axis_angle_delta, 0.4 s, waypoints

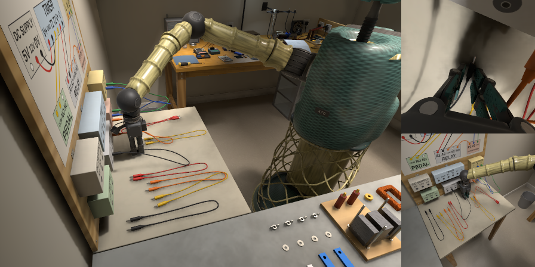R 838 -464 18, 0 -1 -100, -41 -91 1, 22. Base. Camera 1171 255 676, -56 -57 -61, -73 69 3

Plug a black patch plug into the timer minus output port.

position: 0.0 -0.1 -0.3; rotation: 0.95 -0.13 -0.30 0.2; gripper: 0.0
base: 0.0 0.0 0.0
